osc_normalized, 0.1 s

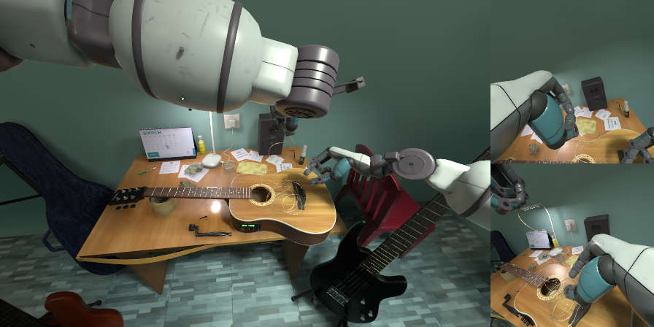R 634 -276 216, -2 74 -67, 99 12 10, 7, tips 21 39 153, 24 78 155, 9 55 93. L 679 -168 378, 30 -20 -93, -94 -23 -25, 0, tips 24 -49 134, 28 -67 135, 9 -55 81. Base. Head -6 40. Camera 226 -8 636, 76 -8 -64, -10 -99 0

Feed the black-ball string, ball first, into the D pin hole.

[0.001, -0.005, -0.003, 0.078, 0.064, -0.032, 0.88, 0.000, 0.000, 0.000, 0.000, 0.000, 0.000, 0.000, 0.000, 0.000, 0.001, -0.001, -0.149, 0.000, 0.000, 0.000, 1.00, 0.000, 0.000, 0.000, 0.000, 0.000, 0.000, 0.000, 0.000, 0.000, 0.000, 0.000, 0.000, 0.000, 0.000]
